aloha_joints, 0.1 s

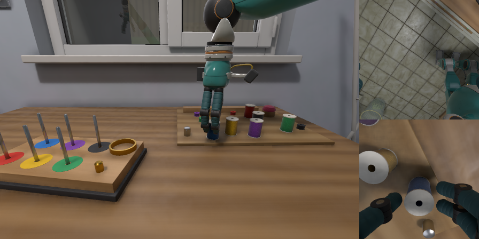R joints 95 93 -79 120 91 -73 -73, 433 -330 51, 0 -1 -100, -54 84 -1, 38, tips 0 -28 145, 12 27 147, -12 27 147. L joints 29 143 20 77 -40 115 -74, 369 379 480, 0 0 -100, 0 -100 0, 126, tips 0 75 145, 12 -74 147, -12 -74 147. Torso joints 388. Base. Head -34 20. Camera 173 -52 194, 78 -53 -34, -56 -83 0
[0.505, 2.487, 0.357, 1.347, -0.693, 2.003, -1.290, 1.00, 0.000, 0.075, 0.145, 0.012, -0.074, 0.147, -0.012, -0.074, 0.147, 1.653, 1.624, -1.381, 2.094, 1.587, -1.280, -1.276, 0.31, 0.000, -0.028, 0.145, 0.012, 0.027, 0.147, -0.012, 0.027, 0.147, 0.388, 0.000, 0.000, 0.000, -0.593, 0.347]

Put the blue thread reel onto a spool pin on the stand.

[0.505, 2.487, 0.357, 1.347, -0.693, 2.003, -1.290, 1.00, 0.000, 0.075, 0.145, 0.012, -0.074, 0.147, -0.012, -0.074, 0.147, 1.653, 1.625, -1.380, 2.094, 1.587, -1.281, -1.276, 0.24, 0.000, -0.024, 0.145, 0.012, 0.022, 0.147, -0.012, 0.022, 0.147, 0.388, 0.000, 0.000, 0.000, -0.591, 0.347]
